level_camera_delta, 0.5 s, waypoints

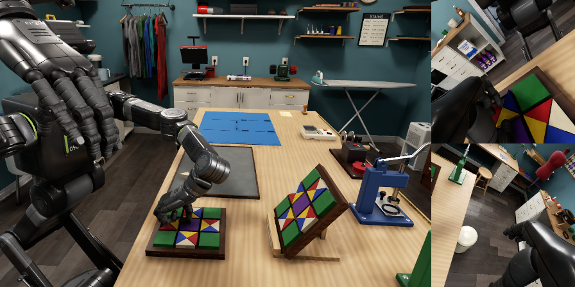R -175 123 335, 0 100 0, 91 0 -42, 96, tips 15 -12 123, 21 106 124, 4 106 125, -13 107 122, -28 104 102. L -111 512 668, -2 100 0, 100 2 -4, 15, tips 17 -26 107, 17 -68 108, 6 -43 72, -10 -40 63, -21 -40 57. Camera 540, 1 36 93, 100 -2 0

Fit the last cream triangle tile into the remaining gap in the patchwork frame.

R500500500 L501489508499496500509t499506500i499494500m500500502r500500503l500501502
